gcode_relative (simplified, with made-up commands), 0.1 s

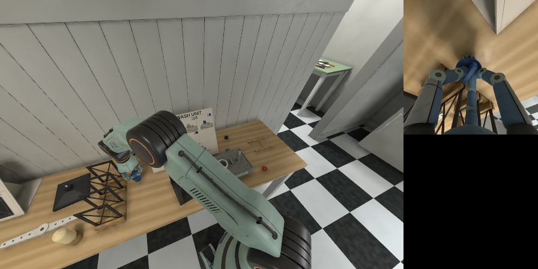R 529 299 63, 1 0 -100, -99 -11 -1, 4, tips 0 -14 145, 4 6 145, -6 6 143. Base. Camera 42 169 724, 61 -35 -71, -50 -86 0

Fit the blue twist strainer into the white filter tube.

G91 G1 X-0.8 Y-1.7 Z13.3 A0.3 B-0.5 C0.0 S32.5
